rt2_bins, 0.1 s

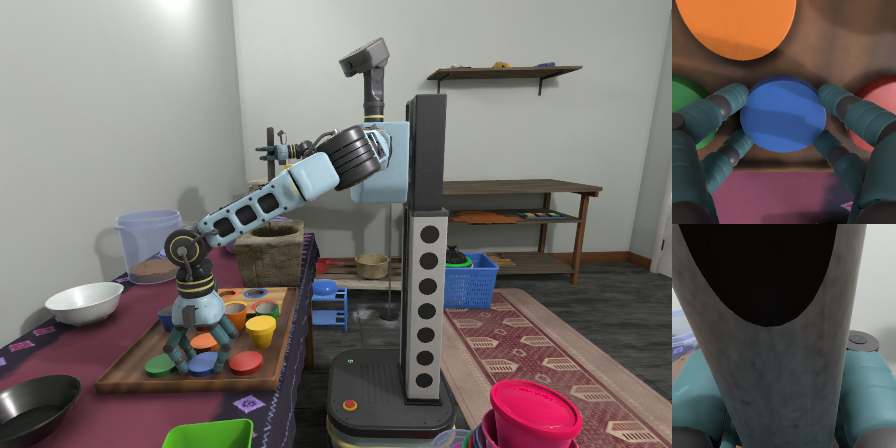R 524 -321 1076, 95 31 -5, 31 -95 0, 0, tips 19 12 115, 19 -17 84, -19 -20 80, -19 10 103. L 393 573 729, 0 0 -100, -100 -6 0, 43, tips 19 29 130, 19 -30 131, -19 -30 131, -19 29 131. Base. Camera 118 1118 1106, 5 -97 -22, -100 -5 -2

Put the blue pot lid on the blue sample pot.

0 128 128 128 128 128 128 255 128 128 128 128 128 128 128 128 128 128 128 128 128 128 128 128 128 128 190 128 128 128 128 128 128 128 128 128 128 128 128 128 128 128
